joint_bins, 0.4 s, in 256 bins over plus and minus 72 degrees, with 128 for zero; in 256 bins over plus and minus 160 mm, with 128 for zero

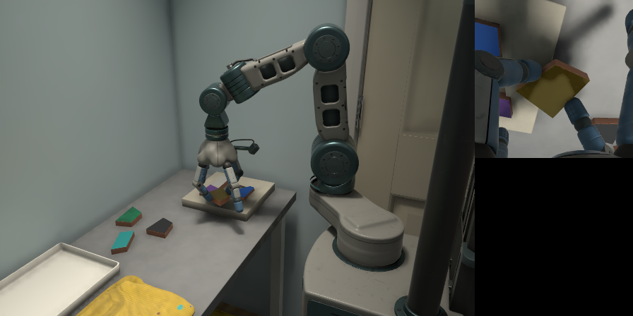R joints 44 -60 0 123 -1 57 -44, 463 -35 77, 0 1 -100, 50 87 1, 42, tips 0 -31 156, 98 0 156, 0 30 157, -98 0 156. Torso joints 470. Camera -19 801 579, 42 -82 -38, -89 -45 -2

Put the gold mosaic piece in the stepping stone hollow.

140 136 139 118 127 127 70 44 128 128 128 128 128 128 128 128 128 128 128 128 128
